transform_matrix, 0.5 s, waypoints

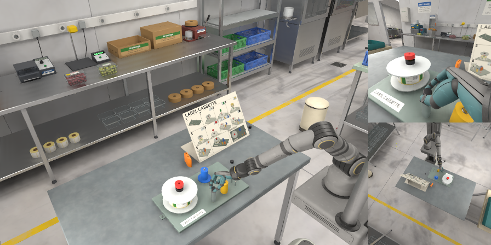R 405 470 100, -3 66 -75, 100 5 1, 5, tips 13 26 104, 13 50 105, 5 38 53. Base. Camera -258 1069 1062, 69 -47 -55, -59 -81 -4
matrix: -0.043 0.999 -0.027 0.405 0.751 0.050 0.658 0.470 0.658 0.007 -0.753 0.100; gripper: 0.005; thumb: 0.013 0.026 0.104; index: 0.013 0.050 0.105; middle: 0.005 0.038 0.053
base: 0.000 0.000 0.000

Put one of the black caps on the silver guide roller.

matrix: -0.039 0.999 -0.031 0.405 0.752 0.050 0.657 0.470 0.658 0.002 -0.753 0.093; gripper: 0.000; thumb: 0.014 0.038 0.101; index: 0.015 0.039 0.101
